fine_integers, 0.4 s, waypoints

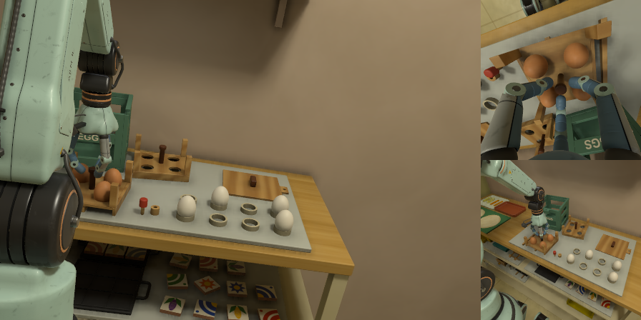R 378 9 84, 0 0 -100, 75 66 0, 30, tips 0 -23 147, 20 12 147, -20 12 147. Base. Camera -518 -192 488, 93 -13 -35, -7 -98 18
37799,884,8381,12932,28585,-40,3005,0,-2263,14656,1988,1152,14692,-2027,1183,14679,0,0,0

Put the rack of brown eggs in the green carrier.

37825,885,6483,12925,28575,-30,2592,0,-2107,14582,1630,946,14582,-1742,988,14592,9,-5,-2
